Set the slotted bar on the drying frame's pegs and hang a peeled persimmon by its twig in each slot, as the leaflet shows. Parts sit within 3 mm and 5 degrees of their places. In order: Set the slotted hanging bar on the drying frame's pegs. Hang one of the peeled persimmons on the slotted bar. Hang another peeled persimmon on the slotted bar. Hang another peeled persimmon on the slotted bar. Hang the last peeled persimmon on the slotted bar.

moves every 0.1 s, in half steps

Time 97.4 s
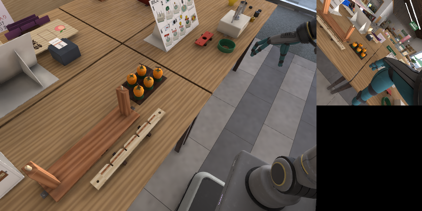C555 R604608379500600500415500552081t513490603i518589604m503590605e609568293

R498500501
B503503498
B512511494
B523522489
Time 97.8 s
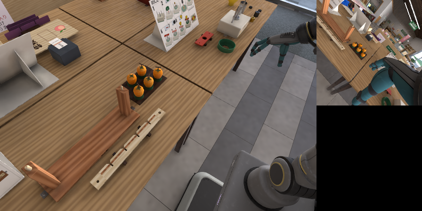C555 R602608379500600500415500553081t513490603i518589604m503590605e607568293

B534533485
B540539481
B544542479
B543540479
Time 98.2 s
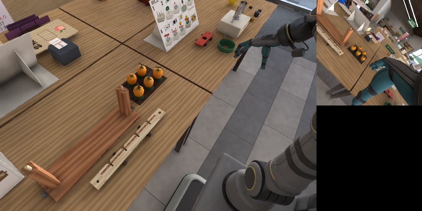C555 R585608375500600500418500558081t513490603i518589604m503590605e587568289

B538536482
B529528486
B517517492
hold
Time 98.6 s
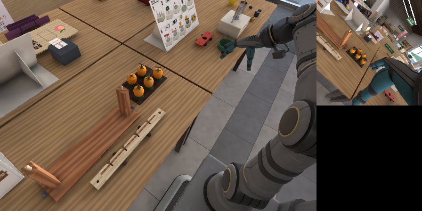C555 R573608373500600500420500560081t513490603i518589604m503590605e571568287

hold
hold
hold
hold
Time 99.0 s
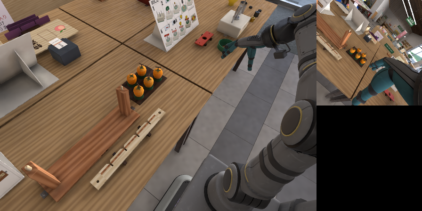C555 R574608373500600500420500560081t513490603i518589604m503590605e571568287

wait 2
R496502501500498500500
R486508503499490496500
R466522507497474491500
R438540510494452483500
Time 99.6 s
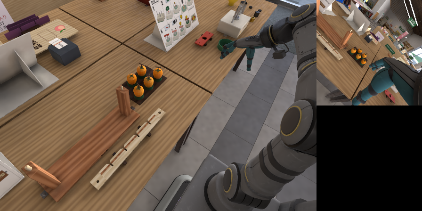C555 R573609373501600500418501557081t513490603i518589604m503590605e571568287

R407562512491426473500
R374582508489400468500
R344600499487374462500e463524584
R316614486487352462500e442534593
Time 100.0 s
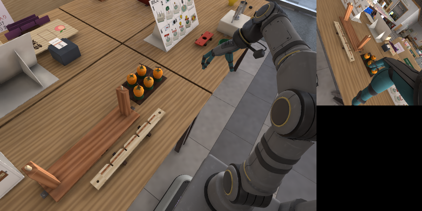C555 R558619375516599498403516517081t513490603i518589604m503590605e570570296

R297624467485332461500e417544593
R284632446481320462500e394554586
R280634422480310465500e372564572
R282634398475308468500e356572550
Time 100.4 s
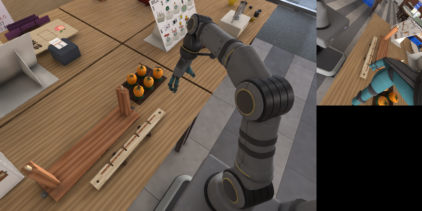C555 R528638370532594512430532436081t513490603i518589604m503590605e556577310

R292630377472310472500e349580523
R310622361467320471500e349584498
R333614353467332471500e357584476
R360602353468350473500e372578458
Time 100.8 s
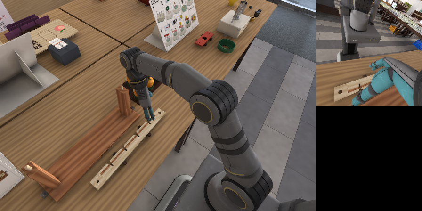C555 R499656352527593527517523404081t513490603i518589604m503590605e534589313

R389588362468372475500e392572449
R416572381473396477500e413562449
R440556404479422482500e437548456
R463538434487448487500
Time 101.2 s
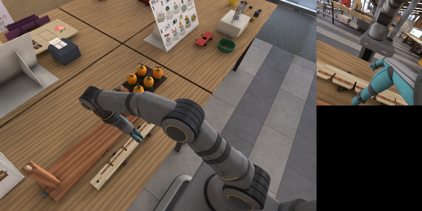C555 R483669333522594528571504430081t513490603i518589604m503590605e520599306

R481520462
hold
hold
R500500500498498501500
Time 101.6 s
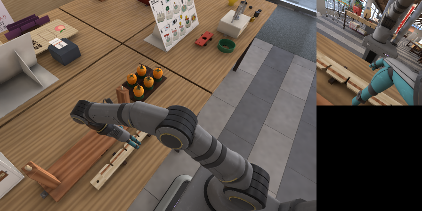C555 R481671328521594528579500439081t513490603i518589604m503590605e517601303

hold
hold
R508514504t500502501i500498501m500497500
R513528506t500508501i500492501m500492500
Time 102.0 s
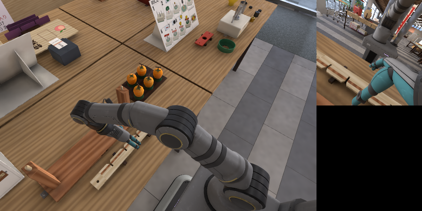C555 R481671328521594527580500440081t513490603i518589604m503589605e517601304

R517544507t500511501i500489501m500488500
R517552507t500512500i500488500m500488500
R512554504t500505501i500498500m500499500
R508550504t501519500i500489501m500495500
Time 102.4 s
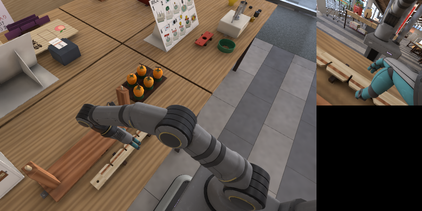C555 R483677329521594527580499440062t513502605i518576605m503577605e517603305

R504546501t500501500i500499500m500499500
R503542501t500514499i500491500m500494500
R502530499t499494499i500502499m500498500
hold
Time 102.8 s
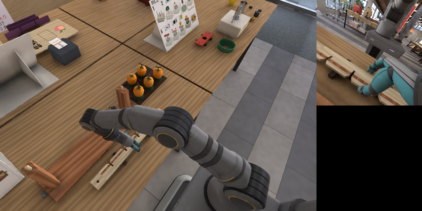C555 R483685329521594527580499440046t513512605i518570606m504573605e515606306

hold
hold
R501500502
hold
Rt501504500i500497500m500497500
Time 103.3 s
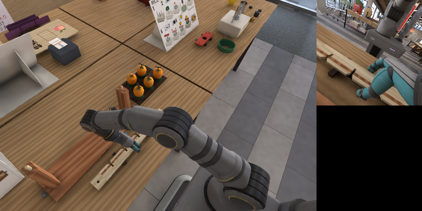C555 R483686329521594527580500440055t512505604i518573605m504573605e515606306

Rt501506500i500495500m500495500
Ri500495500m500495500
Rt500505500i500495500m500495500
Rt500504500i500495500m500495500
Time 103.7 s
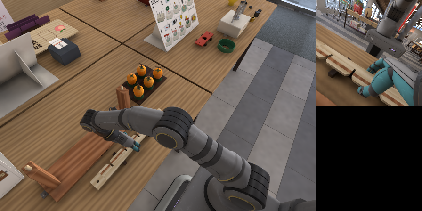C555 R483686329521594527580500440044t513511604i518568605m504568605e515606306

Rt500504500i500495500m500495500
Rt499500500i500499500m500499500
Rt500508499i500496499m500498499
Rt501516498i500492499m500496499
Rt502520496i500489498m500494498
hold
Rt501519496i499487498m500492498
hold
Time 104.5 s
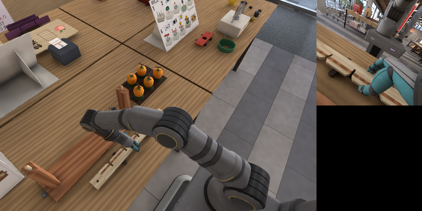C555 R483686329521594527580500440039t513514604i518565605m503566605e515606306

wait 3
R501498502
hold
hold
R501480502
R500458500500502500500
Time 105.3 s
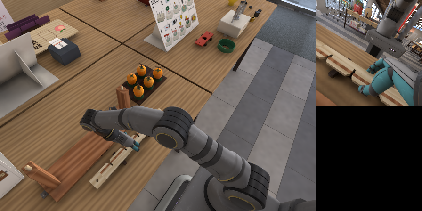C555 R483685329521594527580500440039t513514604i517565605m503565605e515606306

R494434502500516500500
R488418502500536500500
R482414504500558500500
R478418505500572500500
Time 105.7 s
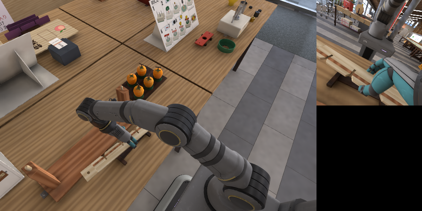C555 R482674329525594523568500426039t513514604i517565605m503565605e517604306

R477426506500580500500
R475432506499584498500
R474438504499586498500
R472440505498588501500
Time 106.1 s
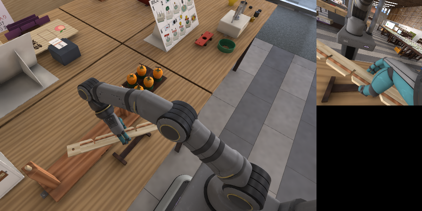C555 R478664329533594511531500405039t513514604i517565605m503565605e518606311

R474442504498588501500
R473444507498588501500
R473446507500588500500
R473448507500588500500
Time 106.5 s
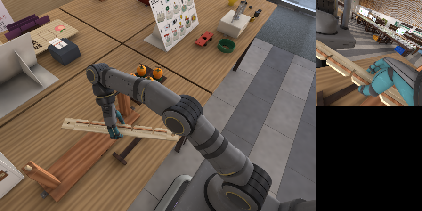C555 R474656330534594495487500401039t513514604i517565605m503565605e522604314

R474448504500588500500
R474448504500588500500
R474450504498588501500
R472450505498588501500e545434477
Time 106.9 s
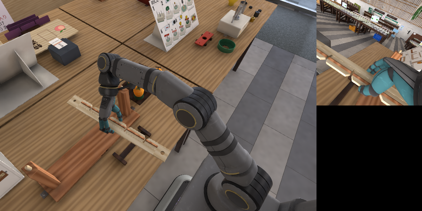C555 R470648330529594481445500417039t513514604i517565605m503565605e528596315

R472452505500588500500
R472452503501588502500
R470452504501588502500
R470452504501588502500
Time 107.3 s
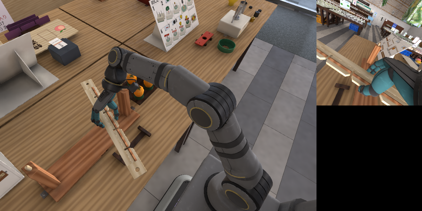C555 R465643330519594472417500444039t513514604i517565605m503565605e535586310

R470452504500588500500
R466452501500588500500
R465452501500588500500
R462452500501588502500
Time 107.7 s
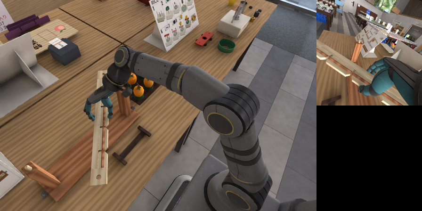C555 R459635330504594466400501492039t513514604i517565605m503565605e541578302

R458454499501588502500
R454456496501588502500
R446462495501588502500
R441472492501584502500
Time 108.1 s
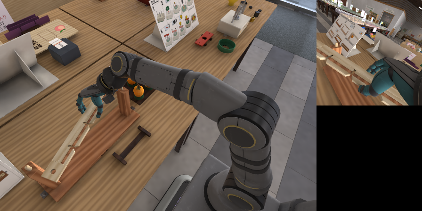C555 R452629329488594468407501536039t513514604i517565605m503565605e545574293

R440500491501568502500
R446528491501548502500
R462544494501528502500
R478544497
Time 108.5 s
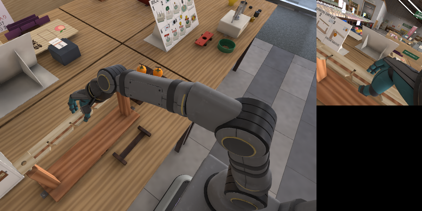C555 R444631328480594472419500558039t513514604i517565605m503565605e543574290

R491532499
hold
hold
R501502502
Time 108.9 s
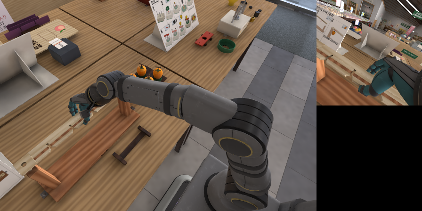C555 R443635328479594473420500560039t513514604i517565605m503565605e542574290

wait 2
R501500502
R500506500499498503500
R499510498
R499514498
R500514500
